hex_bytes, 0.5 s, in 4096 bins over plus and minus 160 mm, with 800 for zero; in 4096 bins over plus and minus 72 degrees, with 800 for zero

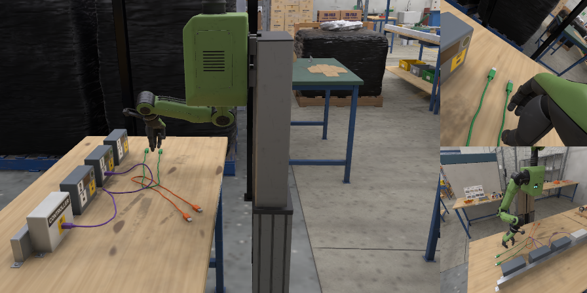R -275 572 1564, -1 100 -8, 18 8 98, 32, tips 15 23 124, 24 70 125, 6 71 126, -10 40 66. Base. Camera 645, -1 35 94, 100 2 0

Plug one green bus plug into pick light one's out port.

A53CF275275A7FE9FFAAA800800800800800800800800800800800800800800800
